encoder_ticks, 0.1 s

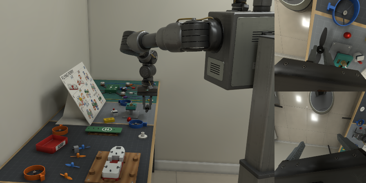R joints 151 17 -116 125 -50 44 -160, 369 -116 475, 0 0 -100, 0 100 0, 110. L joints 81 27 -109 72 -66 -1 116, 581 272 65, 0 0 -100, 35 93 0, 22. Torso joints 874. Camera -937 757 619, 92 -26 -28, -27 -96 0
3764,2242,728,3470,1481,2547,233,110,2972,2354,809,2871,1297,2038,3366,22,874

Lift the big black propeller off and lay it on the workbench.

3764,2243,728,3472,1482,2546,234,110,2933,2339,804,2834,1330,2024,3346,1,875
